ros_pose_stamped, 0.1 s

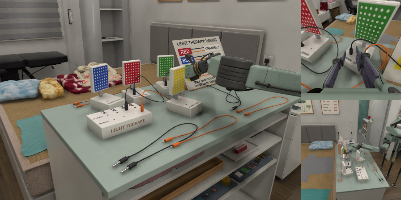R 921 83 937, 86 22 -46, 25 -97 2, 29. Base. Camera 51 897 1272, 74 -57 -36, -61 -80 1
pose: {position: {x: 0.9205, y: 0.0833, z: 0.9371}, orientation: {x: -0.846, y: -0.116, z: -0.517, w: 0.057}}
gripper: {position: 0.0287}
base: {forward: 0.0000, left: 0.0000, turn_left: 0.000}

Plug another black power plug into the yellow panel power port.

pose: {position: {x: 0.8899, y: 0.0722, z: 0.9625}, orientation: {x: -0.863, y: -0.160, z: -0.473, w: 0.074}}
gripper: {position: 0.0295}
